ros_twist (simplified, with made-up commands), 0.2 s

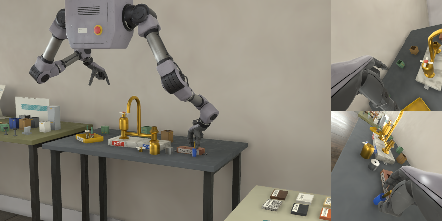R 303 -378 60, 2 3 -100, 56 83 4, 35, tips 15 22 124, 23 72 125, 5 72 126, -11 40 66, -27 37 59. L 414 304 358, 0 0 -100, -85 53 0, 71, tips 15 12 123, 26 -105 125, 5 -44 74, -11 -40 66, -27 -38 59. Base. Camera -1721 -1208 561, 89 44 -14, 44 -90 0

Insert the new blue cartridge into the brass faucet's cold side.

right_twist: {linear: {x: -0.001, y: 0.002, z: -0.053}, angular: {x: 0.00, y: 0.00, z: 0.00}}
right_gripper: {position: 0.036}
right_thumb: {thumb_x: 0.000, thumb_y: 0.000, thumb_z: 0.000}
right_index: {index_x: 0.000, index_y: 0.000, index_z: 0.000}
right_middle: {middle_x: 0.000, middle_y: 0.000, middle_z: 0.000}
right_ring: {ring_x: 0.000, ring_y: 0.000, ring_z: 0.000}
right_little: {little_x: 0.000, little_y: 0.000, little_z: 0.000}
left_twist: {linear: {x: 0.000, y: 0.000, z: 0.000}, angular: {x: 0.00, y: 0.00, z: 0.00}}
left_gripper: {position: 0.071}
left_thumb: {thumb_x: 0.000, thumb_y: 0.000, thumb_z: 0.000}
left_index: {index_x: 0.000, index_y: 0.000, index_z: 0.000}
left_middle: {middle_x: 0.000, middle_y: 0.000, middle_z: 0.000}
left_ring: {ring_x: 0.000, ring_y: 0.000, ring_z: 0.000}
left_little: {little_x: 0.000, little_y: 0.000, little_z: 0.000}
cmd_vel: {linear: {x: 0.000, y: 0.000}, angular: {z: 0.00}}
